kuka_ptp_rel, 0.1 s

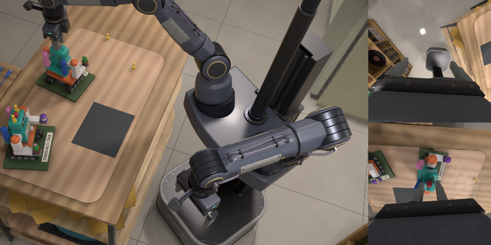R joints 25 34 -23 55 -2 79 5, 460 -580 1086, 0 -1 -100, -73 -68 0, 29. L joints -13 20 0 79 -20 86 16, 475 198 1190, 0 0 -100, 0 -100 0, 110. Torso joints 579. Base. Camera 860 433 2237, -42 -36 -83, -79 60 13

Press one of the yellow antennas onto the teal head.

R: PTP_REL {A1 -0.58, A2 -3.08, A3 -0.31, A4 4.33, A5 -0.85, A6 -1.34, A7 -0.51}
L: PTP_REL {A1 -0.01, A2 -0.05, A3 0.00, A4 0.05, A5 0.00, A6 -0.01, A7 0.01}
